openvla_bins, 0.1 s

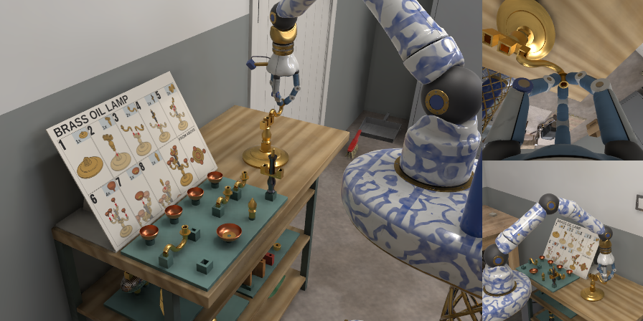R 121 -180 1446, 3 83 56, 48 -50 72, 10, tips 0 -12 145, 12 8 147, -11 7 147. Base. Camera 712, 1 -87 -49

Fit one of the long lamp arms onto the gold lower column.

128 128 128 128 129 128 0 128 125 129 134 130 131 122 130 131 128 128 128
